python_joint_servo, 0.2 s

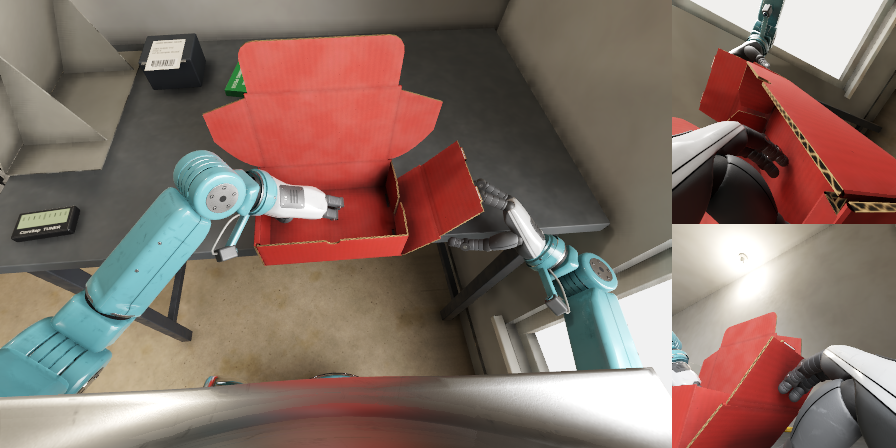R joints -3 17 15 85 126 -72 -71, 401 -222 898, 26 91 -31, 62 9 78, 68, tips 15 5 124, 21 87 126, 4 89 125. L joints 27 20 -38 111 42 -70 -49, 440 36 868, 39 -1 -92, -4 100 -3, 72, tips 14 -4 125, 22 -92 125, 4 -89 125. Torso joints 329. Base. Camera 125 -3 1369, 50 -2 -86, -4 -100 0
right.servo_j([-0.053, 0.291, 0.254, 1.488, 2.191, -1.257, -1.235])
right.gripper.move(0.068)
right.move_thumb(0.015, 0.005, 0.124)
right.move_index(0.021, 0.087, 0.126)
right.move_middle(0.004, 0.089, 0.125)
left.servo_j([0.468, 0.348, -0.672, 1.937, 0.726, -1.224, -0.847])
left.gripper.move(0.072)
left.move_thumb(0.014, -0.004, 0.125)
left.move_index(0.022, -0.092, 0.125)
left.move_middle(0.004, -0.089, 0.125)
torso.move(0.329)
base.move(0.000, 0.000, 0.000)

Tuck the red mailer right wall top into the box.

right.servo_j([0.042, 0.334, 0.206, 1.484, 2.135, -1.289, -1.270])
right.gripper.move(0.070)
right.move_index(0.022, 0.090, 0.125)
left.servo_j([0.462, 0.348, -0.677, 1.908, 0.727, -1.211, -0.862])
left.gripper.move(0.074)
left.move_thumb(0.018, -0.004, 0.125)
left.move_index(0.023, -0.093, 0.125)
